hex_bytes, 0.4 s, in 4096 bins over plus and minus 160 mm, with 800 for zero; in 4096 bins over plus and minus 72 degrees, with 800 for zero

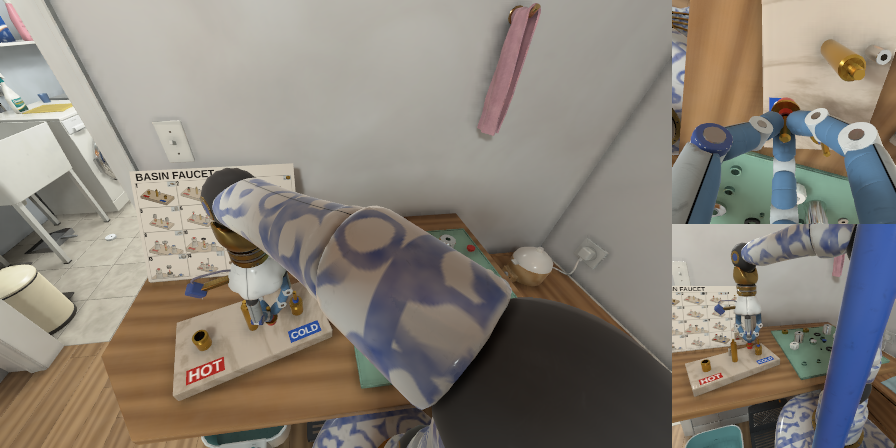R -126 427 274, 1 100 0, 6 0 100, 4, tips 0 -9 147, 10 6 146, -8 5 147. Base. Camera 570, 0 62 78, 100 0 0

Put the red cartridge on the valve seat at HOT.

D6074A78D7FF810800FFF800800800800800800800800800800800800
